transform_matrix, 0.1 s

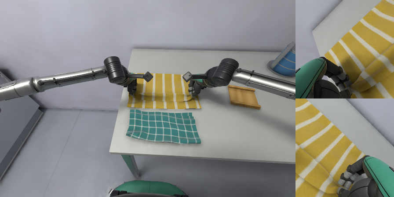R 518 -180 29, -9 -1 -100, 99 11 -9, 0, tips 17 41 123, 23 56 125, 6 56 124, -10 43 56, -22 42 51. L 516 101 27, -9 2 -100, -99 10 9, 0, tips 17 -42 122, 23 -56 125, 6 -54 124, -10 -43 56, -22 -42 51. Base. Head 3 46. Camera 125 4 489, 61 4 -79, 5 -100 -1
right matrix: -0.111 0.990 -0.091 0.518 0.994 0.110 -0.007 -0.180 0.003 -0.091 -0.996 0.029; gripper: 0.000; thumb: 0.017 0.041 0.123; index: 0.023 0.056 0.125; middle: 0.006 0.056 0.124; ring: -0.010 0.043 0.056; little: -0.022 0.042 0.051
left matrix: -0.103 -0.991 -0.090 0.516 -0.995 0.102 0.019 0.101 -0.010 0.091 -0.996 0.027; gripper: 0.000; thumb: 0.017 -0.042 0.122; index: 0.023 -0.056 0.125; middle: 0.006 -0.054 0.124; ring: -0.010 -0.043 0.056; little: -0.022 -0.042 0.051
base: 0.000 0.000 0.000
head: 0.053 0.802

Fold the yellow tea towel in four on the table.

right matrix: -0.110 0.993 -0.033 0.517 0.994 0.110 -0.001 -0.180 0.003 -0.033 -0.999 0.022; thumb: 0.017 0.053 0.118; index: 0.022 0.049 0.122; middle: 0.006 0.051 0.121; ring: -0.010 0.043 0.055; little: -0.021 0.042 0.051
left matrix: -0.103 -0.994 -0.021 0.515 -0.995 0.103 0.014 0.100 -0.012 0.022 -1.000 0.020; thumb: 0.017 -0.054 0.117; index: 0.022 -0.048 0.122; middle: 0.006 -0.048 0.121; little: -0.021 -0.041 0.051
head: 0.054 0.801
